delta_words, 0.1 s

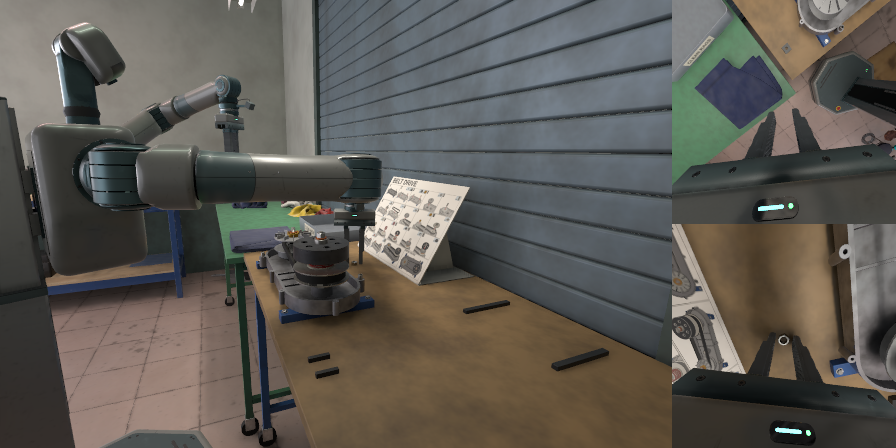R 57 351 1064, 0 100 0, -100 0 4, 31. L -371 47 1249, 0 100 0, -17 0 -99, 31. Base. Camera 1188, 0 21 98, 100 1 0

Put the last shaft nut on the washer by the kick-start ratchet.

R right 1 down 3 tipaway 0 L right 0 B500500500
